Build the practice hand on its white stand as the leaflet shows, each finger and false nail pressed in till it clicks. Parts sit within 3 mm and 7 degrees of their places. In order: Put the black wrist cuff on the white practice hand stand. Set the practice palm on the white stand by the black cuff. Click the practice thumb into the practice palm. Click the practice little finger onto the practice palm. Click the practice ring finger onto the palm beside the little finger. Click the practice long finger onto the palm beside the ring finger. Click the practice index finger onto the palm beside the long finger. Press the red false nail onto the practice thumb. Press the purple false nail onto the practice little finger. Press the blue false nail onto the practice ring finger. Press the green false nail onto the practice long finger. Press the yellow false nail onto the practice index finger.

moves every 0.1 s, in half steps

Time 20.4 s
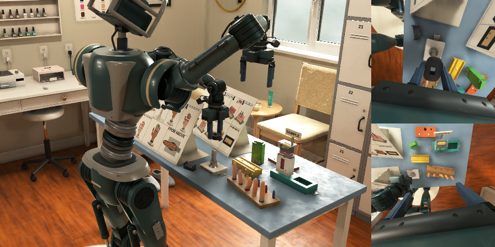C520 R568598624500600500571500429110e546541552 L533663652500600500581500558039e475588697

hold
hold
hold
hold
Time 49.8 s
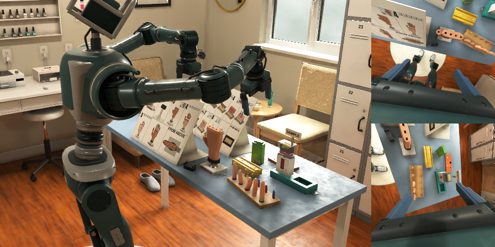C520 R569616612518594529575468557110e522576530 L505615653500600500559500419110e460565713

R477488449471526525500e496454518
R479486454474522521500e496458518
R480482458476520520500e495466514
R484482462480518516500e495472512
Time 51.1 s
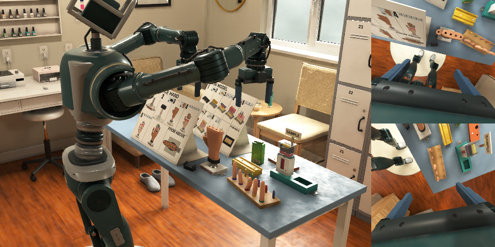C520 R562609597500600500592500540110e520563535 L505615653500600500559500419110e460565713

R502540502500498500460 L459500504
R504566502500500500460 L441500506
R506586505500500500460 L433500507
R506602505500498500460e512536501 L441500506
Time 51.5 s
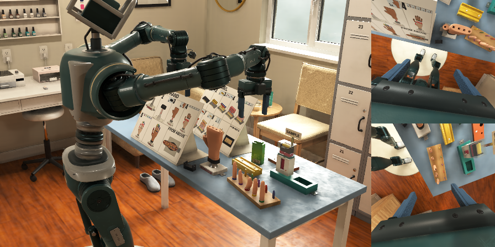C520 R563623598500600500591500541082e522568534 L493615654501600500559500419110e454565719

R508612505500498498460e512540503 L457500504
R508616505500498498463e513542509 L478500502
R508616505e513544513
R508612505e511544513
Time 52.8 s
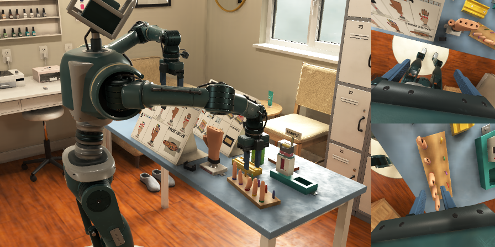C520 R565673600501600499590499543036e527589541 L488615654500600500559500419110e451565721

R498520502
R496542502
R496560502
R498562500
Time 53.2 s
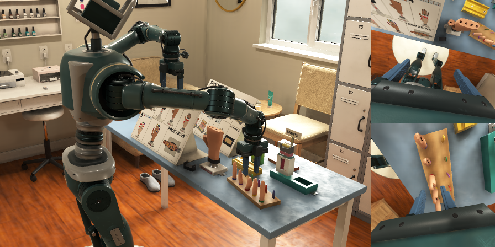C520 R565681600501600500590499543036e527593543 L488615654500600500559500419110e451565721

R498552500e501520514
R500536500
R500522500
R500514498
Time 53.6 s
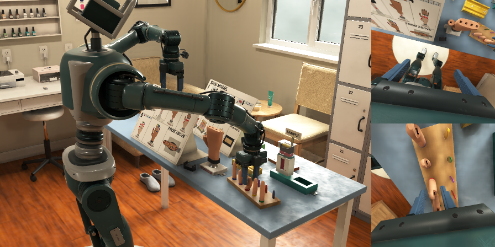C520 R565690600501600499590499543036e527597546 L488616654500600500559500419110e452564721

R502506500
hold
hold
R500500500502500500464
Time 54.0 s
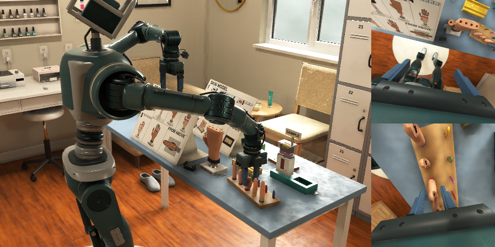C520 R565690600501600500590499543036e527598546 L488616654500600500559500419110e451564721

hold
hold
hold
hold
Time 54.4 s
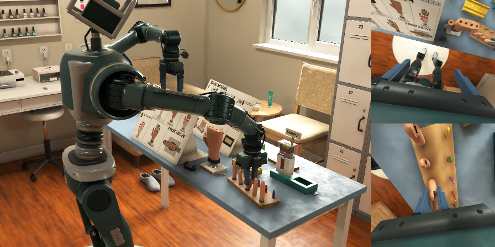C520 R565690600501600500590499543019e527598545 L488615654500600500559500419110e451564721

hold
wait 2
R500478500500504500500
R500452500500510500500
R500426500500526500500
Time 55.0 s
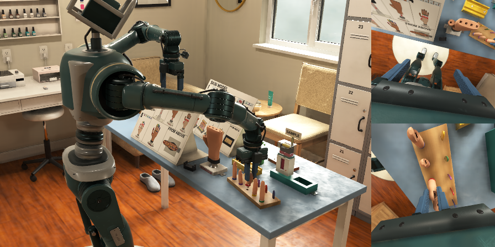C520 R565684600501600500593499537019e527595544 L488616654500600500559500419110e451564721

R498414500498544500500
R500410500498558500500e496450483
R500414502500562500500e495450487
R500416500500564500500e495456489
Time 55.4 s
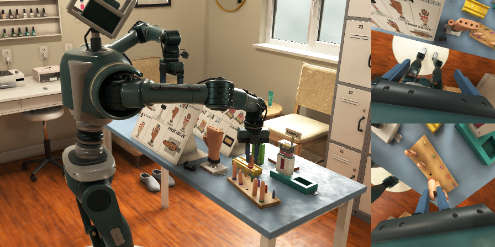C520 R565664600502600500600498495019e526585540 L487616654500600500559500419110e452564721

R496418504500566500500e493460489
R488428519500564500500e496464502
R478442538500564500500e500470518
R466454555498564500500e502468534
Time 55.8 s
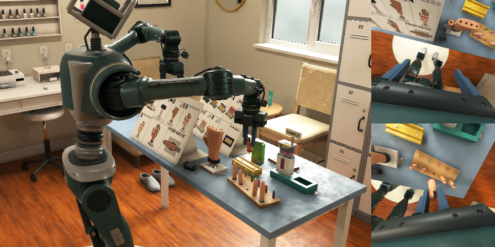C520 R561650605501600500586499449019e526577540 L488616654500600500559500419110e451564721

R459462566498566500500
R456466572500566500500
R456466572502566500500
R457466570500566500500
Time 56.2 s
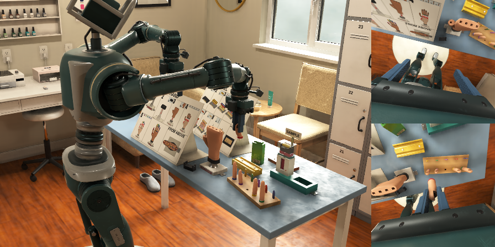C520 R551642620501600499552499414019e526572550 L488615654500600500559500419110e451564721

R457466570500564500500e496470558
R456470572500564500500e492466559
R456474572500566498500e492476561
R456484572500566498500e492486561
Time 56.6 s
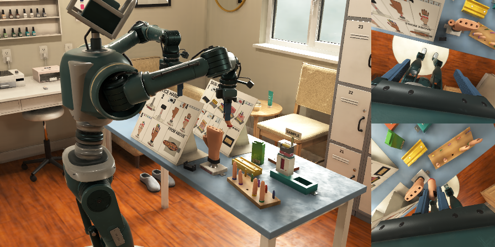C520 R542636636500600498506498400019e525566563 L487616654500600500559500419110e452564721

R456494572500564498500e489490563
R456500572502564500500e485488567
R457500570502566500500
R457500570500566498500
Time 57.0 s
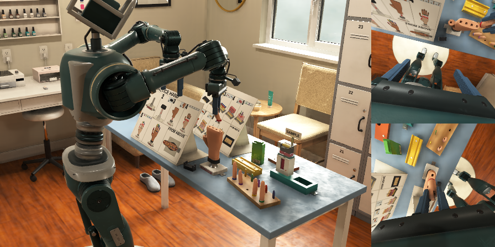C520 R532636652499600499458499409019e522563577 L488616654500600500559500419110e452565721

R456502572500566498500
R456508572500564500500
R459518566500560500500
R473548545500542498500e481518550
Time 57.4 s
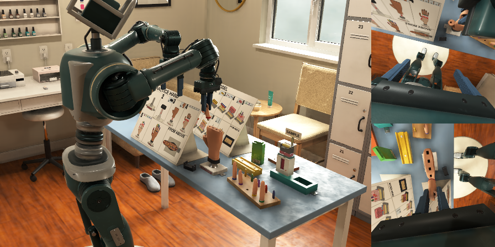C520 R523639666499600499423499436019e516565593 L488615655500600500559500419110e451565721

R488572523502522498500e493526529
R497568508502508500500 L500500500
R500548500
R500526498
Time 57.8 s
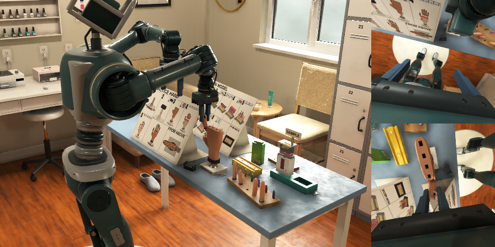C520 R522652668499600499419499441019e516570597 L488616655500600500559500419110e451564721

hold
hold
hold
R498508504502496498500
R495516508504492498500
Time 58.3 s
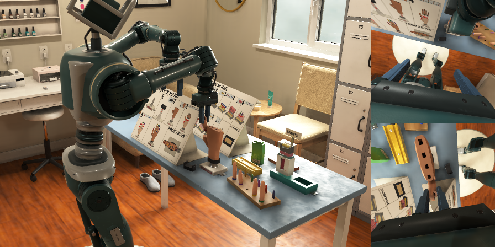C520 R522653668500600500420500440019e516571597 L487615655500600500559500419110e451564721

R495516506
R498510502
R500508500
R500510500
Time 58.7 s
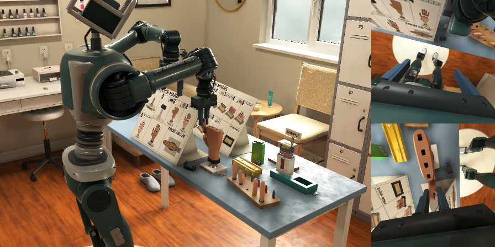C520 R521656669500600501421501438019e516573598 L487615655500600500559500419110e451564721

R500510500
R500512500
R502512500
R502510500
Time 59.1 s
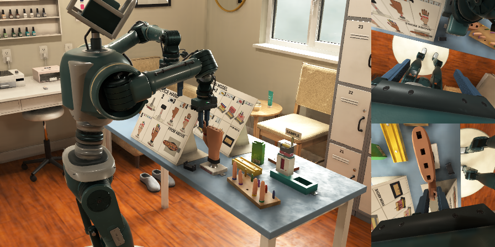C520 R522658669500600501421501438019e516574598 L487615655500600500559500419110e451564721

R500506500500498500500
hold
hold
hold
R500508500
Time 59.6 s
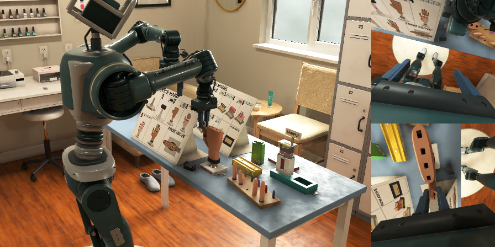C520 R521659669500600501422501438019e516575598 L487615655500600500559500419110e451564721

R500516500
R500520500
R502522498
R502522498
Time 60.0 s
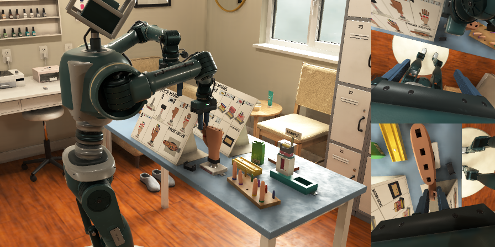C520 R521660669500600502422501438019e516576599 L487615654500600500559500419110e451564721

R504522496
hold
R502520496
R503510494
R503500494
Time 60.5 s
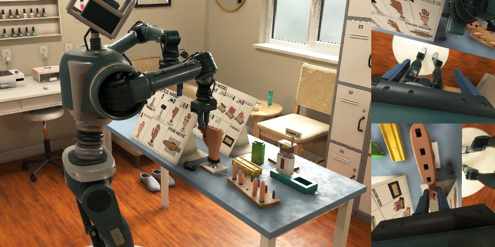C520 R521660669500600502422501438019e516577599 L487616655500600500559500419110e451565721

R503494494
R502490496
R500488498
hold
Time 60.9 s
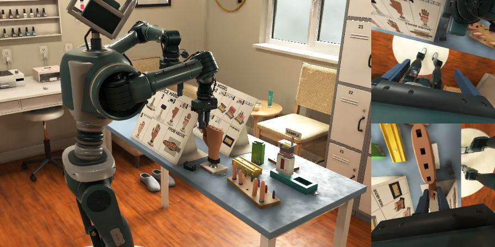C520 R521659669500600502422501438019e517576598 L488615655500600500559500419110e451565721

R500494502
Re496492504
hold
hold
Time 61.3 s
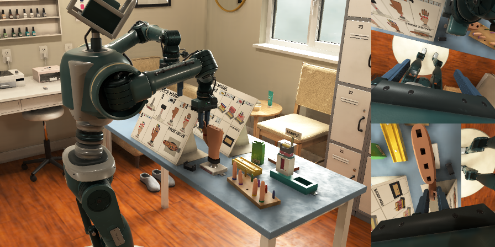C520 R522659669500600501422501438019e516575598 L488615655500600500559500419110e451564721

hold
R500502500
R500506500500500500513
hold
hold
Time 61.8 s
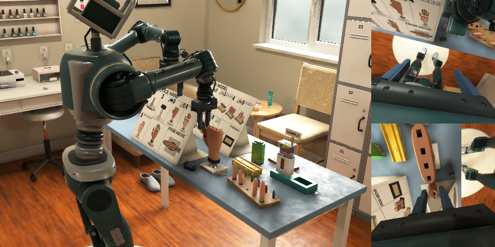C520 R521659669500600501422501438032e516575599 L487615655500600500559500419110e451564721

R500502500
R500498500
R500480500
R500458498500498500500
